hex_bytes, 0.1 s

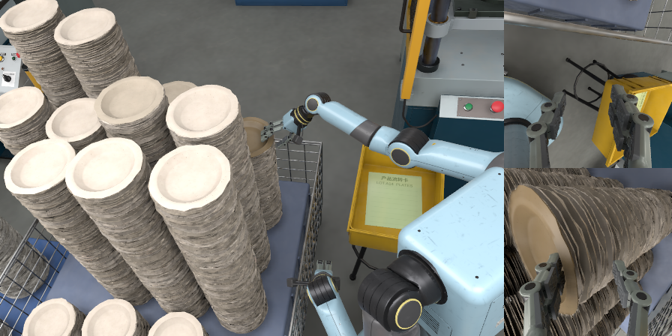R -79 1123 1019, -72 69 1, 69 72 0, 60. L 63 1301 587, 8 82 57, 10 -58 81, 55. Camera 1944, -10 78 62, 99 13 0

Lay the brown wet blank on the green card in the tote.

7FF80E7B78008008006C8800800800800800800780
